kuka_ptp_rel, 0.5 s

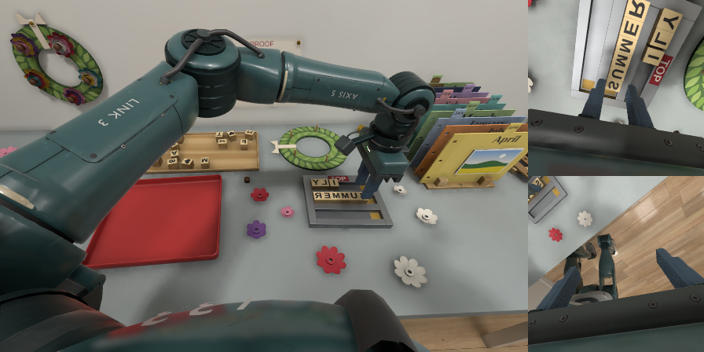R joints -6 131 38 112 -41 96 -139, 318 -269 1134, 0 0 -100, 0 -100 0, 110. L joints 96 0 -104 67 -78 79 -2, 502 -52 856, 0 0 -100, 92 40 1, 30. Torso joints 310. Base. Head 21 46. Camera 105 29 1239, 65 25 -71, 36 -93 0

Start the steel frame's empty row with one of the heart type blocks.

R: PTP_REL {A1 0.05, A2 0.04, A3 0.05, A4 -0.16, A5 0.08, A6 0.15, A7 -0.06}
L: PTP_REL {A1 2.98, A2 12.38, A3 -3.47, A4 6.30, A5 1.83, A6 -1.50, A7 40.43}
SET_torso({t1 -1.1})
